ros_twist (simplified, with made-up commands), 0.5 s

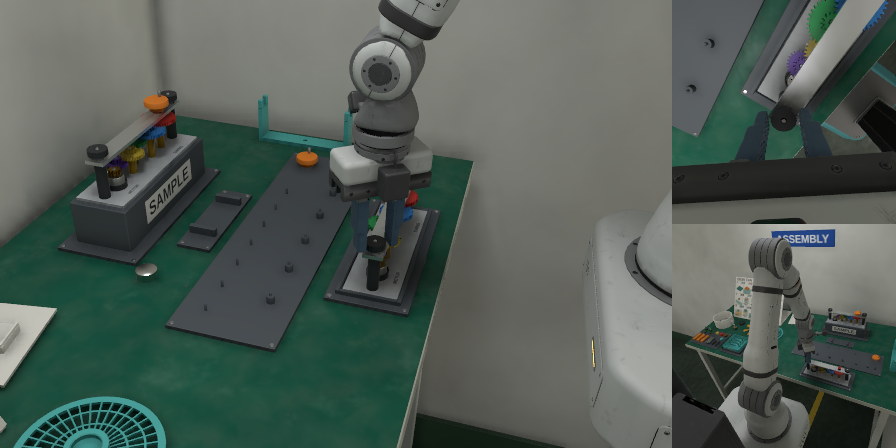R 427 -11 83, 0 0 -100, -81 -59 0, 32. Base. Camera 307 709 568, 19 -82 -54, -97 -25 3

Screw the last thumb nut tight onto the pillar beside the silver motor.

twist: {linear: {x: 0.000, y: 0.000, z: 0.000}, angular: {x: 0.00, y: 0.00, z: 0.46}}
gripper: {position: 0.017}
cmd_vel: {linear: {x: 0.000, y: 0.000}, angular: {z: 0.000}}
